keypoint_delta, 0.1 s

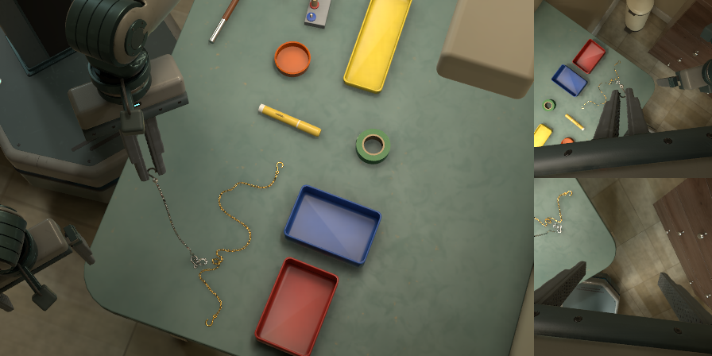R -370 1321 273, 0 100 0, -86 0 -52, 128. L -183 1095 375, 4 96 -28, -91 -8 -40, 12. Camera 1537, -3 95 31, 100 3 0

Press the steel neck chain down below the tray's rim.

R500500500500500500500500500 L494430499515497491493496483
